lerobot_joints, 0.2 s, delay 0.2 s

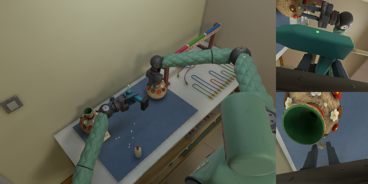R joints 80 56 -92 99 -90 74 -58, 790 -320 953, 0 17 -99, -98 -18 -3, 24. L joints 51 31 -62 98 139 -45 12, 723 -114 1062, -20 -98 0, 0 0 100, 46. Torso joints 756. Base. Camera 53 427 2083, 51 -42 -75, -67 -74 -4
{"right_j1.pos": 80.4, "right_j2.pos": 56.0, "right_j3.pos": -92.0, "right_j4.pos": 99.4, "right_j5.pos": -90.2, "right_j6.pos": 73.8, "right_j7.pos": -58.2, "right_grip.pos": 21, "left_j1.pos": 50.9, "left_j2.pos": 30.7, "left_j3.pos": -62.5, "left_j4.pos": 98.1, "left_j5.pos": 139.1, "left_j6.pos": -45.3, "left_j7.pos": 11.9, "left_grip.pos": 42, "t1.pos": 756.4, "forward.pos": 0.0, "left.pos": 0.0, "turn_left.pos": 0.0}

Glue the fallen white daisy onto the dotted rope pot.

{"right_j1.pos": 80.4, "right_j2.pos": 56.3, "right_j3.pos": -91.9, "right_j4.pos": 99.9, "right_j5.pos": -89.8, "right_j6.pos": 74.0, "right_j7.pos": -58.4, "right_grip.pos": 21, "left_j1.pos": 50.9, "left_j2.pos": 30.6, "left_j3.pos": -62.5, "left_j4.pos": 98.1, "left_j5.pos": 139.1, "left_j6.pos": -45.3, "left_j7.pos": 11.9, "left_grip.pos": 41, "t1.pos": 756.4, "forward.pos": 0.0, "left.pos": 0.0, "turn_left.pos": 0.0}
